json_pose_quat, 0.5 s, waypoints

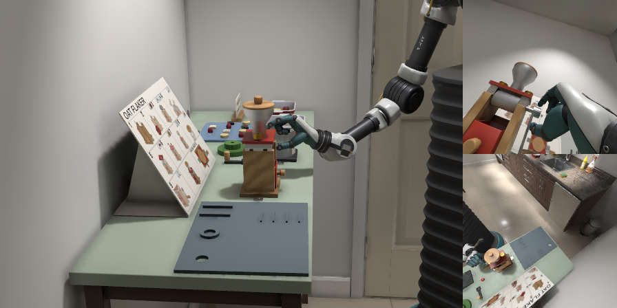R 562 -336 125, 91 -36 -23, 16 -21 96, 23, tips 14 20 124, 15 72 126, 6 42 71, -10 41 61, -21 39 56. Base. Camera 1592 871 609, -56 -76 -32, -80 60 -4
{"arm": {"position": [0.562, -0.336, 0.125], "rotation": [0.489, 0.677, 0.394, 0.385], "gripper": 0.023, "thumb": [0.014, 0.020, 0.124], "index": [0.015, 0.072, 0.126], "middle": [0.006, 0.042, 0.071], "ring": [-0.010, 0.041, 0.061], "little": [-0.021, 0.039, 0.056]}, "base": [0.000, 0.000, 0.000]}

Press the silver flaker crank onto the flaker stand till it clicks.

{"arm": {"position": [0.527, -0.333, 0.140], "rotation": [0.466, 0.698, 0.394, 0.375], "thumb": [0.016, 0.021, 0.124], "index": [0.015, 0.071, 0.126], "middle": [0.006, 0.044, 0.074], "ring": [-0.010, 0.041, 0.065], "little": [-0.021, 0.039, 0.059]}}
